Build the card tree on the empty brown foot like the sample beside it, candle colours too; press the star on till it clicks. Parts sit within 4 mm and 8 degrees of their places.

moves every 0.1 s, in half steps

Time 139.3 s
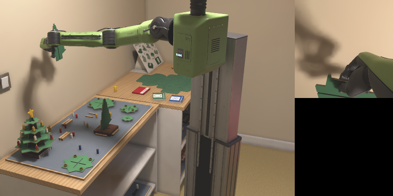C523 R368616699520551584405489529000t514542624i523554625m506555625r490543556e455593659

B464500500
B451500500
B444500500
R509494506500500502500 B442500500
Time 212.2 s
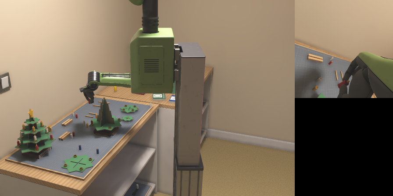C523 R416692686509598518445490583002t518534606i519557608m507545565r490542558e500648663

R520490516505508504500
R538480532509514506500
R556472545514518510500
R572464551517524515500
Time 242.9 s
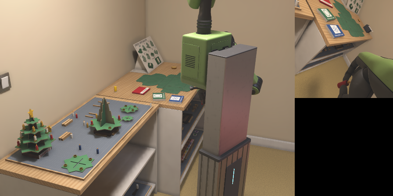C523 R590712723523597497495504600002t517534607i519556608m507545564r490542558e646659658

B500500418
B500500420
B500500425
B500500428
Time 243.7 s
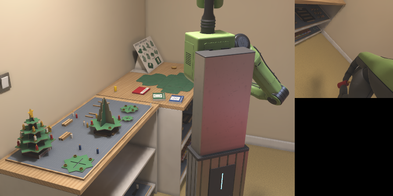C523 R643712703520597488538504592002t517534607i519556608m507545564r490542558e665659623

B500500453
B500500460
B500500466
R498500501 B500500471
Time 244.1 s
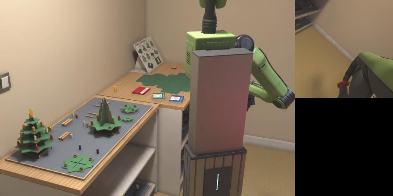C523 R655712693518597486549504587002t517534607i519556608m507545564r490542558e667659612

B500500477
B500500484
B500500491
R499500503 B502500497
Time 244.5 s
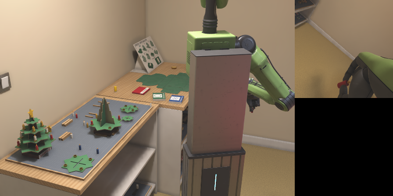C523 R660712689517597485554504584002t517534607i519556608m507545564r490542558e668659607

B508500500
B519500501
R499500503 B532500500
B544500500
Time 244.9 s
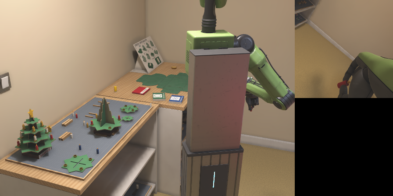C523 R659712695517597485554504584002t517534607i519556608m507545564r490542558e667659614

B553500500
B560500499
B565500499
B568500499
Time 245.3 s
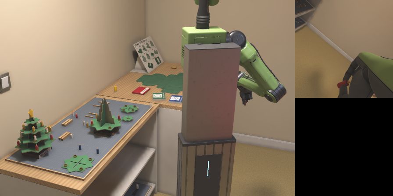C523 R656712719517597485554504584002t517534607i519556608m507545564r490542558e664659637

B569500499
B568500499
B565500499
B559500499
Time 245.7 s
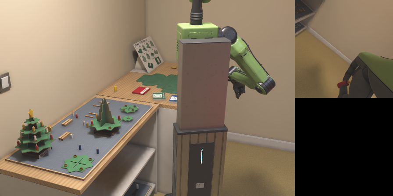C523 R654712744517597484554504584002t517534607i519556608m507545564r490542558e660659665

B551500499
B542500500
B532500500
B520500500
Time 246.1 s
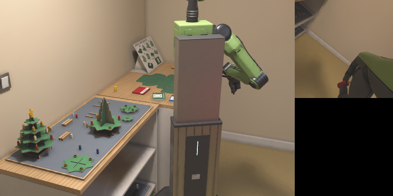C523 R651712766517597484554504584002t517534607i519556608m507545564r490542558e658659683

hold
B501500503
B499500508
B499500515
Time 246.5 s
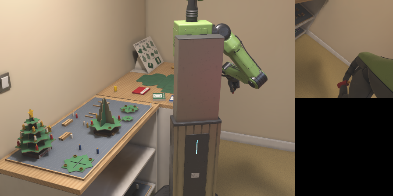C523 R650712767517597485553504584002t517534607i519556608m507545564r490542558e658659686

B500500521
B500500527
R499500503 B500500532
B500500537
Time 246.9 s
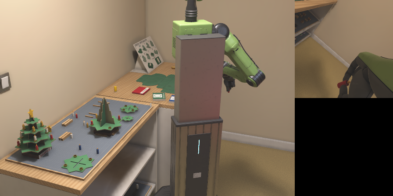C523 R643712774518597486547504588002t517534607i519556608m507545564r490542558e657659692

B500500542
R498500501 B500500547
B500500552
B500500557
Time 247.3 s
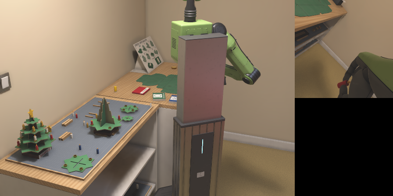C523 R629712784520597488535504593002t517534607i519556608m507545564r490542558e654659705

B500500562
B500500566
B500500569
R498500500 B500500573
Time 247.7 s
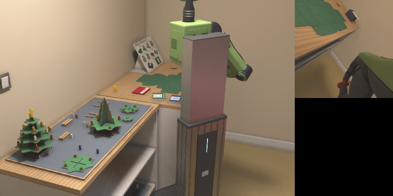C523 R611712793522597492520504598002t517534607i519556608m507545564r490542558e646659721

B500500576
B500500579
B500500582
B500500585
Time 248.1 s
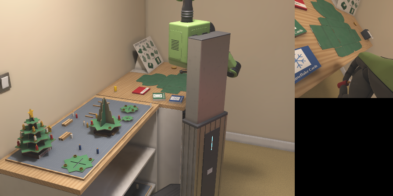C523 R580712801523597497495504600002t517534607i519556608m507545564r490542558e634660739

B500500587
R498500500 B500500588
B500500590
B500500591
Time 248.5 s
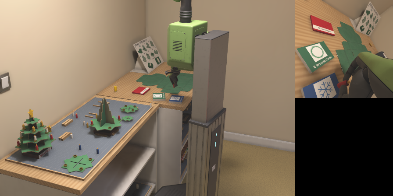C523 R547712802523597503470504595002t517534607i519556608m507545564r490542558e615660754

B500500591
B500500592
B500500591
B500500591
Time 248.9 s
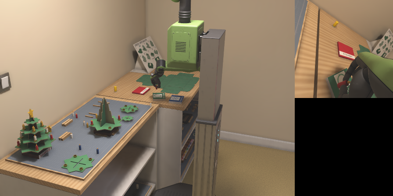C523 R515712794521597509446504584002t517534607i519556608m507545564r490542558e592660765

B500500589
B500500588
B500500587
B500500585
